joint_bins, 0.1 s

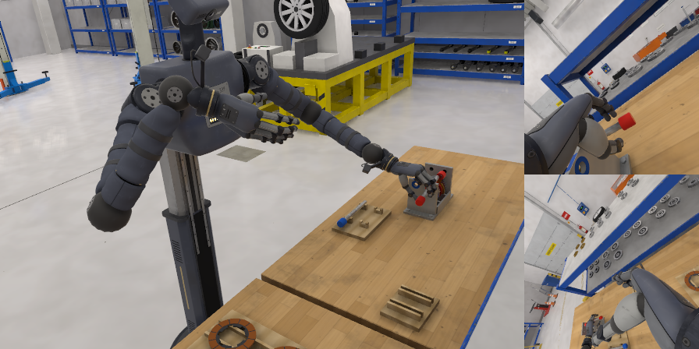R joints 39 50 -1 130 -103 76 -70, 480 -174 552, 20 96 -21, 89 -27 -37, 96, tips 15 -12 123, 21 106 124, 4 106 125, -13 107 122, -28 104 102. L joints 15 51 -33 82 -17 -12 74, 622 402 111, 54 -1 -84, -84 3 -54, 40, tips 15 -19 124, 24 -74 125, 7 -75 125, -10 -41 66, -22 -40 59. Torso joints 884. Base. Camera 1055 -921 827, -59 69 -41, 78 62 -8

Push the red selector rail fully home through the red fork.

129 128 128 128 128 128 128 255 128 128 128 128 128 128 128 128 128 128 128 128 128 128 128 133 131 119 129 125 127 132 107 128 128 128 128 128 128 128 128 128 128 128 128 128 128 128 128 128 128 128
